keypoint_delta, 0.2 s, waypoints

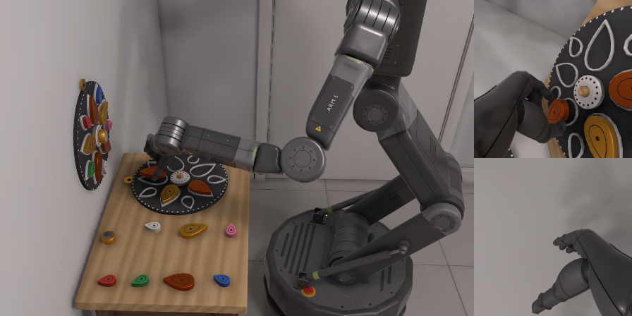R -153 373 1487, -80 19 -56, -59 -11 80, 96, tips 15 -12 123, 21 106 124, 4 106 125, -13 107 122, -28 104 102. L -211 885 1100, -41 91 1, -2 0 -100, 21, tips 15 -21 124, 15 -70 125, 6 -45 63, -10 -43 56, -22 -42 51. Base. Camera 1685, 0 61 79, 100 0 0

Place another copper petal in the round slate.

R500500500 L501510499500501514500501484t501485497i502515496m500500500r500500500l500500500 B500500500
